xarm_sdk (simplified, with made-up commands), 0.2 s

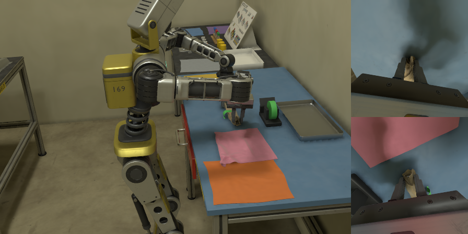R 411 90 903, -6 16 -98, -99 7 7, 25. L 393 267 899, -7 -20 -98, 100 -1 -7, 20. Base. Camera 67 -1479 1713, 4 90 -44, 100 -7 -6
right.set_servo_cartesian([411.0, 89.8, 902.8, 175.8, 9.0, -94.9])
right.set_gripper_position(190)
left.set_servo_cartesian([392.6, 266.5, 899.0, -175.9, 11.5, 90.5])
left.set_gripper_position(157)
base.move(0.0, 0.0, 0.0)

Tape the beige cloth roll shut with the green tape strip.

right.set_servo_cartesian([411.5, 89.3, 898.1, 175.7, 8.7, -95.2])
right.set_gripper_position(218)
left.set_servo_cartesian([393.6, 266.3, 898.0, -175.6, 11.4, 90.5])
left.set_gripper_position(185)
